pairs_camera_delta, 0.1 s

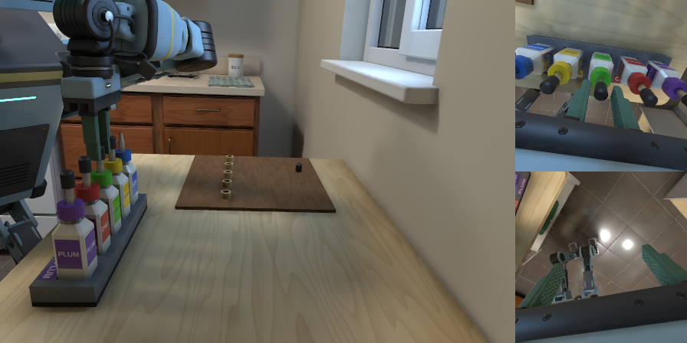R -544 -60 459, -4 95 32, -60 23 -76, 110. L -264 -36 669, -4 95 32, -3 32 -95, 30. Base. Camera 1153, 4 -95 -32

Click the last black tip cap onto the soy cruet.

R: position x=+0 y=+0 z=+0 | L: position x=+1 y=-11 z=-3 rotation rx=+0.1 ry=+0.0 rz=+0.1 | base forward=+0 left=+0 turn_left=+0.0
